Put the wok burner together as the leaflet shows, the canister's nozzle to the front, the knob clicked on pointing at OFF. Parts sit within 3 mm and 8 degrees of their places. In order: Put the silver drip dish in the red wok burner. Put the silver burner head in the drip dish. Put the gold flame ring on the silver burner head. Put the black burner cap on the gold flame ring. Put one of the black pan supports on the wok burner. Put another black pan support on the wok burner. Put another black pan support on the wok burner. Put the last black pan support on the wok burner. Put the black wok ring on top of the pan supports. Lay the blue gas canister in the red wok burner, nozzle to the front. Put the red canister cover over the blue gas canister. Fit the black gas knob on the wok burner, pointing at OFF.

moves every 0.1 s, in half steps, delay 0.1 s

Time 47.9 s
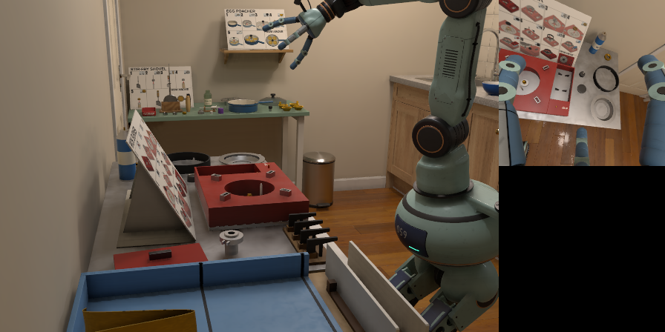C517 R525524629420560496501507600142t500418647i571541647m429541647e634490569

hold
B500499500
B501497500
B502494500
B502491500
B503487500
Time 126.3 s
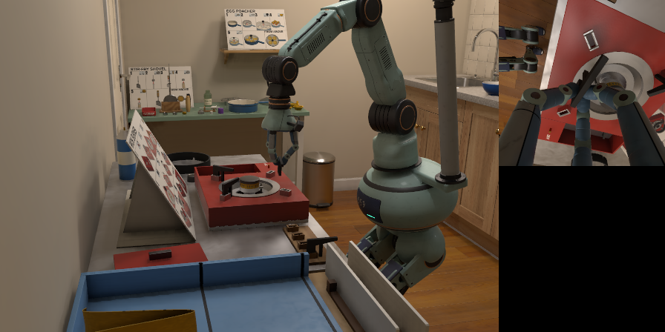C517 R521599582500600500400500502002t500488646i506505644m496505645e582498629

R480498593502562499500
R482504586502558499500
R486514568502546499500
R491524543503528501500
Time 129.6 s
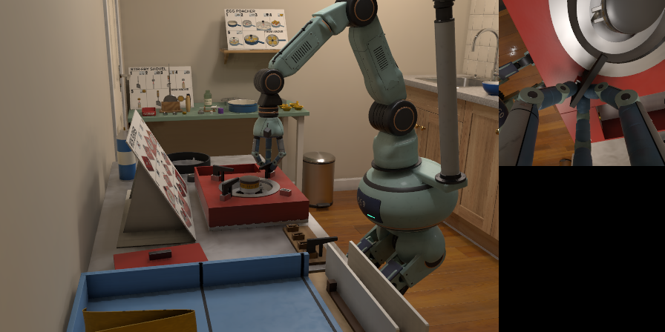C517 R516610605501600494417504556008t500484646i509506644m493506645e580497636

Rt500500499i502501500m496502500
Rt500501500
Rt500500501i503501501m495502501
Rt500499501i504501502m496501502
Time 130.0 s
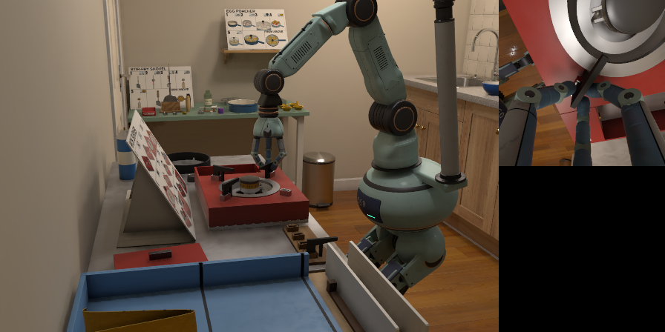C517 R516610605501600494417504556013t500483646i511508644m489508645e580497636

Ri504501502m496501501
Rt500499500i503501501m497500501
Rt500498500i503502501m497501500
R500490500t500495500i505503500m495502500
R499474498
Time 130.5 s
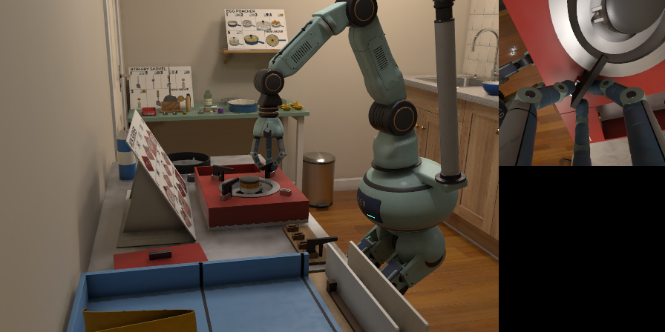C517 R516610605501600494417504556021t500481647i516509646m484509646e580497636

R505464482500504500500i503502500
R511460456500508500500
R516474427502514499500
R521492403502520499500
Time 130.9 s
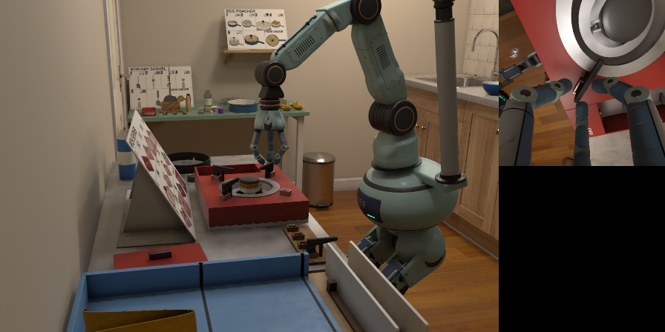C517 R517603601500600494419504558030t500477647i520512646m480512646e584496636

R523504391501524497500
R524506387501524497500
R524506387502522499500
R527506388500522500500
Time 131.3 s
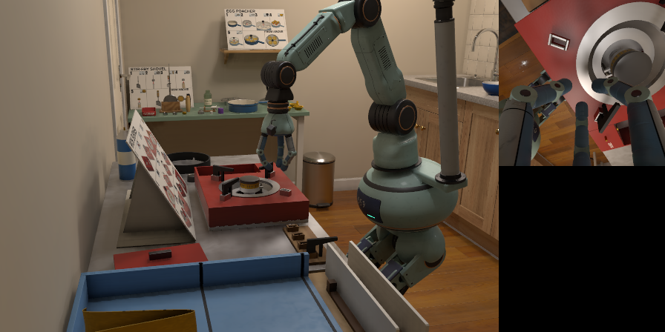C517 R522603578500600496429503571030t500477647i520512646m480512646e581499628

R525506389500524500500
R525504389499524498500
R525506389499524498500
R525506389500524500500
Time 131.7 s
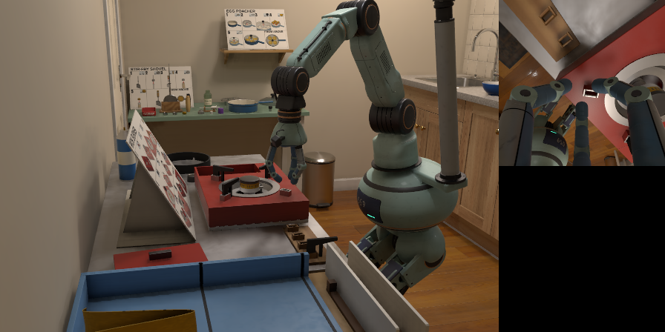C517 R527604557500600498441502581030t500477647i520512646m480512646e578505616

R525504391500522500500
R525506389500522500500
R523508389500524500500
R525510389502524499500
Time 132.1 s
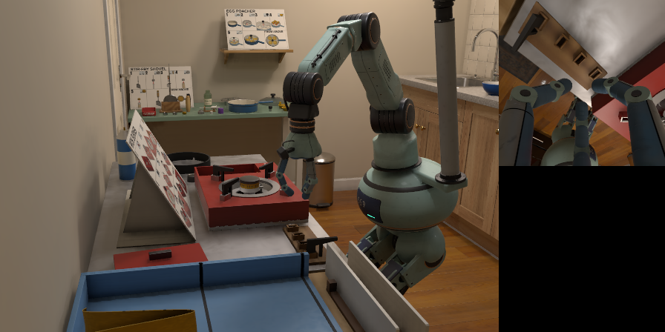C517 R534605530500600499458501591030t500477647i520512646m480512646e576515601

R523520402502522499500
R518534419500520500500
R511540450498514501500
R504538480
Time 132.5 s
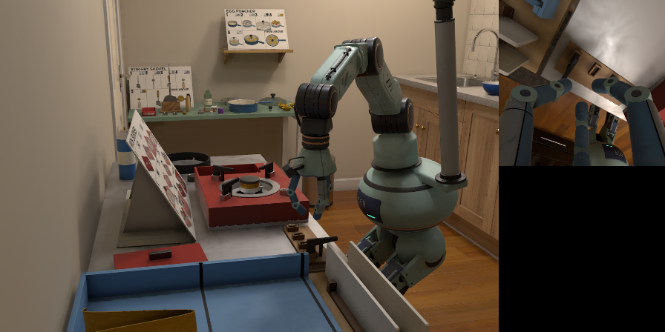C517 R539609508500600501475499597030t500477647i520512646m480512646e576531584

R499522496
R500510500
R500502500
hold
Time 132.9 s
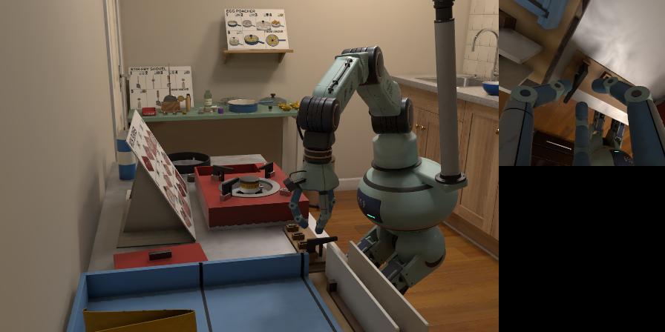C517 R539615506500600500477500597030t500477647i520512646m480512646e576535582

hold
R498512501500502500500
R498526501500504500500
R498536501500504500500
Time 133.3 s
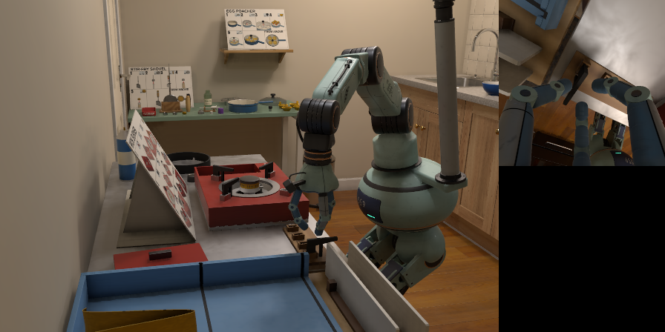C517 R539616506500600500478500598030t500477647i520512646m480512646e576535582

R498538501
R500536500500502500500
R500528500
R500516500
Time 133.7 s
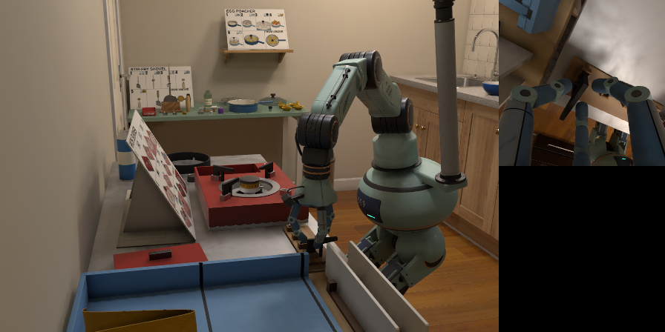C517 R539623506500600500480500598030t500477647i520512646m480512646e575538581

hold
R500500500
hold
Rt500505500i496498500m504498500
hold
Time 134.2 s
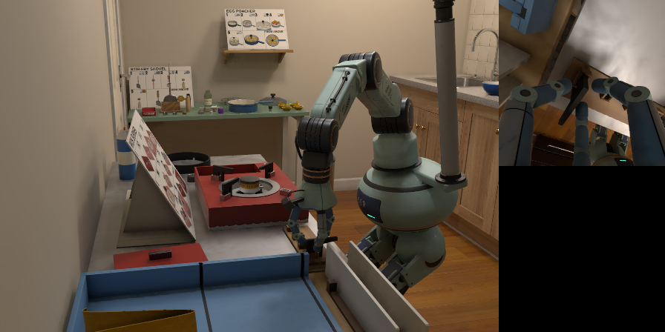C517 R539625506500600500480500598030t500477647i520512646m480512646e575538581

Rt500505500i496498500m504498500
Rt500505500i496498500m504498500
Rt500505500i496498500m504498500
Rt500505500i496497500m504498500
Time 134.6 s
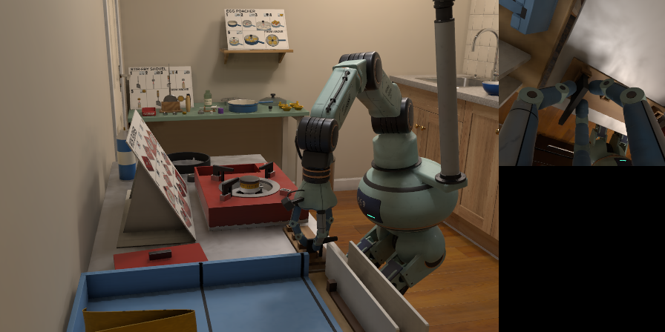C517 R539625506500600500480500598018t500484647i515509646m485509646e575538581

Rt500505500i496497500m504498500
Rt500501500i496497500m504497500
Ri501500500m504497500
Rt500500499m505497499
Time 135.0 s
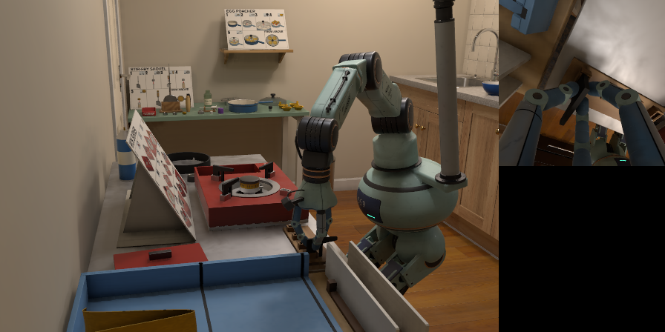C517 R539625506500600500480500598011t500487647i511507647m489507647e575538581

Rm505496499
Rt500506497i494496497m505496497
Rt500514493i484490491m513491491
Rt500521488i476486484m521486483
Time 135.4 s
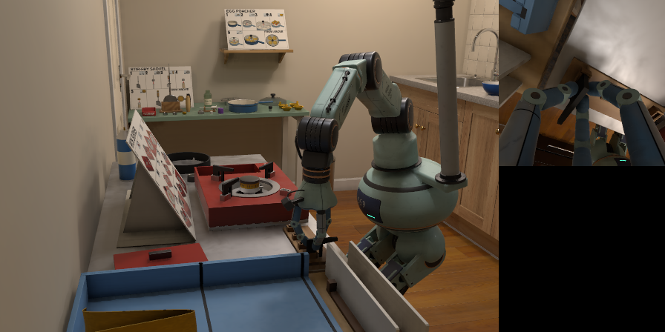C517 R539625506500600500480500598007t500487647i510507646m493506646e575538581

Rt500523486i479486484m521485482
Rt500522487i482487486m520485483
hold
R500496500i483486487m519484484
R500484500
R499470503500498500500
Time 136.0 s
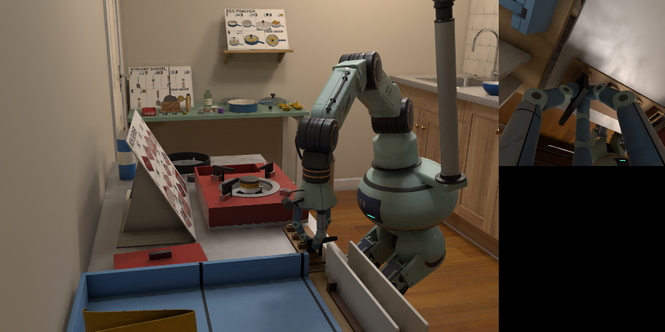C517 R539625506500600500480500598002t500488646i506505644m495505645e575538581

R497456516500484500500
R495452529500468500500i484485487m518483484
R491460543500452500500t500521488i480487484m521486483
R490474552502440499500
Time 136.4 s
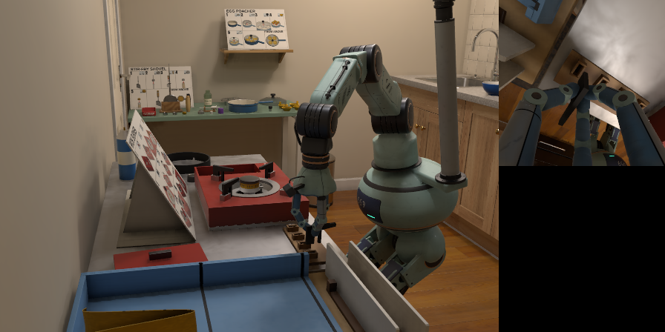C517 R538618508500600500472500596002t500488646i506505644m495505645e576532584

R488482554502436499500
R486482555500436500500
R488482554500438500500
R489482556500438500500
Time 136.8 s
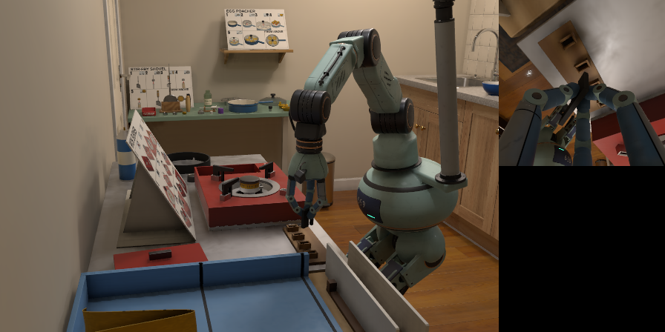C517 R535612520500600500429500570002t500488646i505505644m495505645e575523593

R488482554500438500500
R488482554502438499500
R487482557502436499500
R486482555500436500500
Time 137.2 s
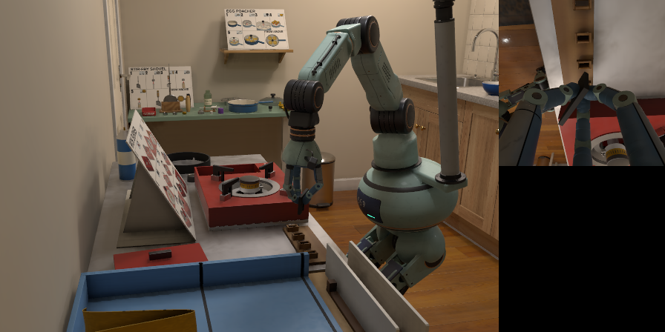C517 R533608533500600500404500530002t500488646i505505644m495505645e576515601

R488482554500436500500
R488482554502438499500
R489482556502436499500
R487482557502436499500
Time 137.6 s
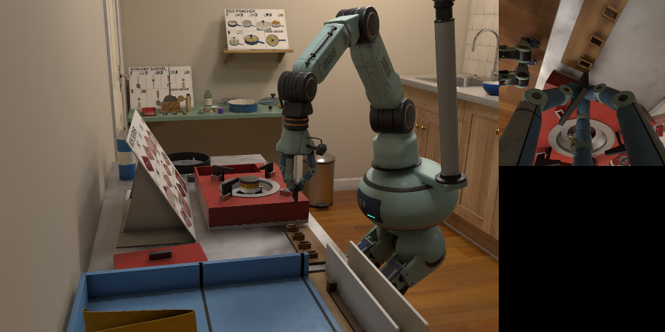C517 R530605543500600499401500488002t500488646i505505644m495505645e577509610

R488482554500438500500
R488484554500438500500
R488490552502438499500
R489498550502442499500
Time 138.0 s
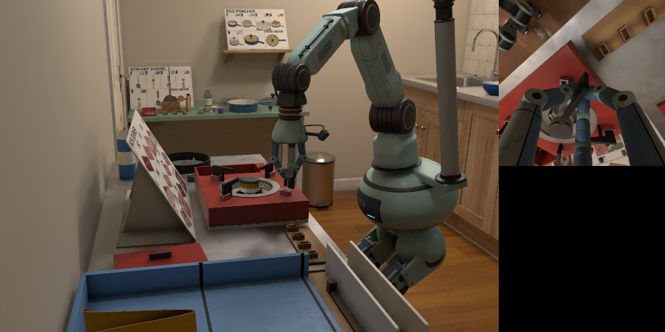C517 R527601557500600499421499438002t500488646i505505644m495505645e579504618

R491510537500458500500
R497518522500474500500
R499514509
hold
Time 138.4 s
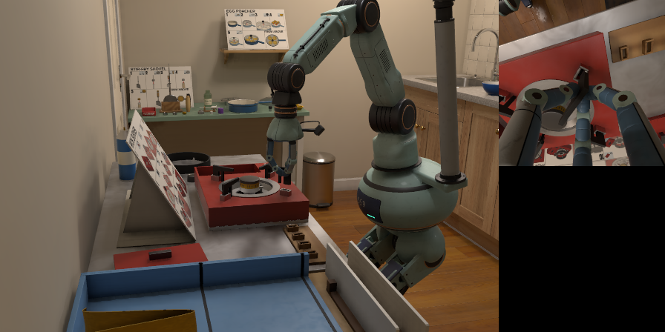C517 R525603565500600499446500416002t500488646i505505644m495505645e579502621

R500500500
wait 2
R500502500502500499500
R497506499504500499500
R497508499506500500500
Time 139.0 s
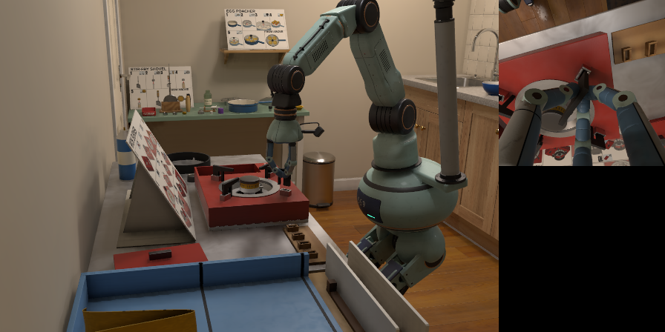C517 R525604566500600500446500416002t500488646i505505644m495505645e579502621

R497510499
R498510501504500499500
R498510501
R500512500
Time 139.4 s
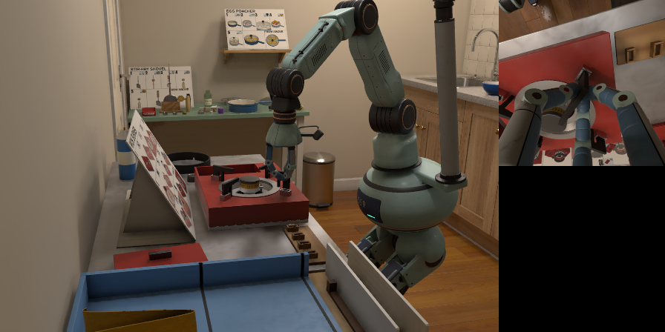C517 R525606566501600504446504416002t500488646i505505644m495505645e577504619

R500512500
R500512500
R502514499
R502510499
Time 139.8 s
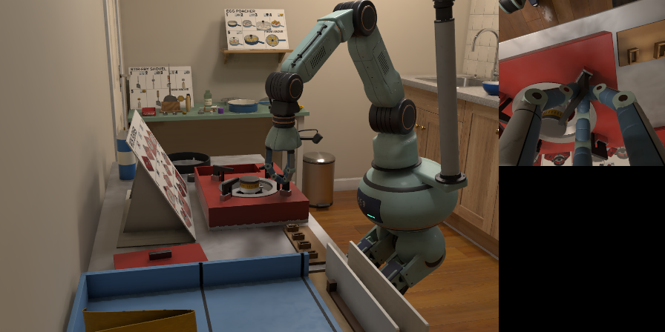C517 R525608566501600504446504416002t500488646i505506644m495505645e576505618

R500508500
R500506500
hold
hold
